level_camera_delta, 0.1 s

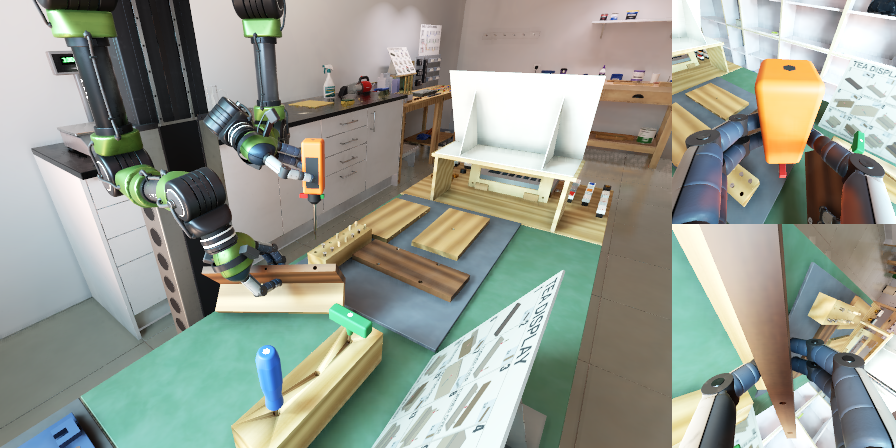R -127 426 594, 52 72 46, 7 -57 82, 8, tips 0 -13 144, 12 12 145, -12 12 145. L -54 240 691, 90 40 -16, -16 -2 -99, 35, tips 0 26 144, 12 -27 146, -12 -25 146. Base. Camera 534, -1 46 89, 100 1 0

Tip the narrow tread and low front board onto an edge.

R492508493481491506492t500536477i500467480m500468481 L500499500500500500485t500460480i500537483m500536483 B500500500
